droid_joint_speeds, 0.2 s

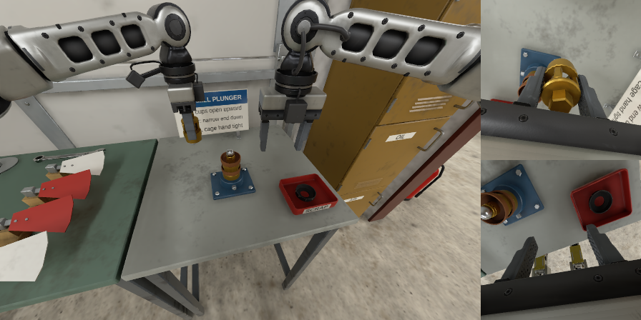R joints 107 33 -88 99 -74 98 -112, 424 -107 183, 0 1 -100, 0 -100 -1, 70. L joints 106 25 -91 78 103 -99 155, 502 111 182, 0 0 -100, 98 19 0, 43. Torso joints 393. Base. Head -2 40. Camera 125 -3 395, 76 -3 -65, -4 -100 0

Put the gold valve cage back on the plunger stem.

[0.05, 0.70, 0.07, 0.53, 0.07, 0.13, -0.14, 0.36, -0.02, -0.47, 0.08, -0.03, 0.03, 0.04, 0.45, 0.69, 0.000, 0.000, 0.000, 0.00, 0.00, 0.00]
